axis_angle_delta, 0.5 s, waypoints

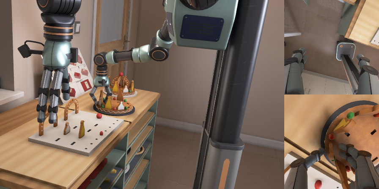R 405 -528 62, -3 -2 -100, -88 -46 3, 36, tips 0 -27 145, 12 26 147, -12 26 147. L 387 344 343, 0 0 -100, 0 -100 0, 126, tips 0 75 145, 12 -74 147, -12 -74 147. Base. Camera 207 964 573, -2 -96 -29, -100 -1 10

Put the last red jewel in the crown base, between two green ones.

right position: -0.2 2.0 5.5; rotation: 0.13 -0.07 0.99 3.8; gripper: 3.6; thumb: 0.0 0.0 0.0; index: 0.0 0.1 -0.1; middle: 0.0 0.0 0.0
left position: 0.0 0.0 0.0
base: 0.0 0.0 0.0
